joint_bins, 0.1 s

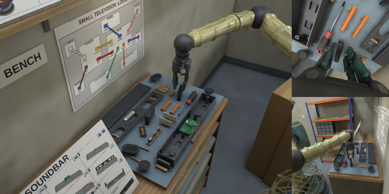R joints 108 66 74 113 96 89 -36, 666 -369 112, -1 -3 -100, 99 -14 0, 31. Torso joints 570. Base. Camera 631 727 897, 15 -77 -62, -98 -18 -1

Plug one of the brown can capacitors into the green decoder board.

128 117 127 126 128 131 139 71 128 128 128 128
